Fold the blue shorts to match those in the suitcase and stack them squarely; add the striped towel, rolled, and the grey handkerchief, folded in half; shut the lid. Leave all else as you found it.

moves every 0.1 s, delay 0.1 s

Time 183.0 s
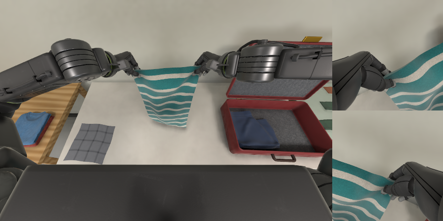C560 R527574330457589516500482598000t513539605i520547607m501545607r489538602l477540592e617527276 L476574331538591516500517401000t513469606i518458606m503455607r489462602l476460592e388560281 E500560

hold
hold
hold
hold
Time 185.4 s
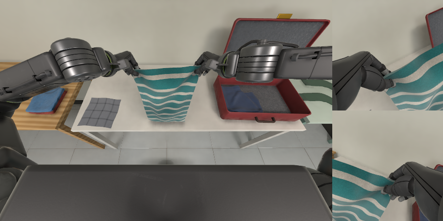C560 R527574331458589516500482598000t513539605i520547607m501545607r489538602l477540592e617527280 L476574331538591516500517402000t513469606i518458606m503455607r489462602l476460592e388560286 E500560

B459500499
B469500499
B480500500
B491500500
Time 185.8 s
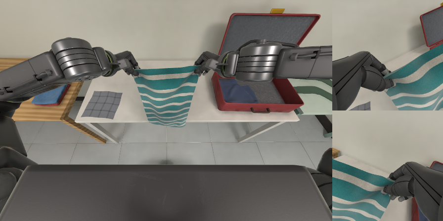C560 R527574331458589516500482598000t513539605i520547607m501545607r489538602l477540592e616527279 L476574331538591516500518402000t513469606i518458606m503455607r489462602l476460592e388560284 E500560

hold
hold
hold
hold
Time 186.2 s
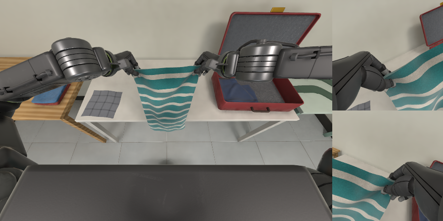C560 R527574331458589516500483598000t513539605i520547607m501545607r489538602l477540592e616527276 L476574331538591516500517401000t513469606i518458606m503455607r489462602l476460592e388559281 E500560

hold
hold
L500500499
hold
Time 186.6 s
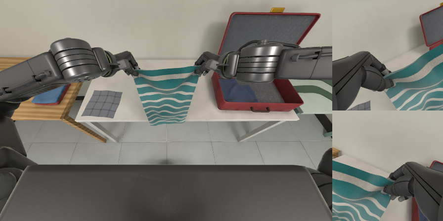C560 R527574331458589516500482598000t513539605i520547607m501545607r489538602l477540592e617527277 L476574331538591516500517402000t513469606i518458606m503455607r489462602l476460592e388559282 E500560

hold
hold
R500499498
R500500498 L500500497
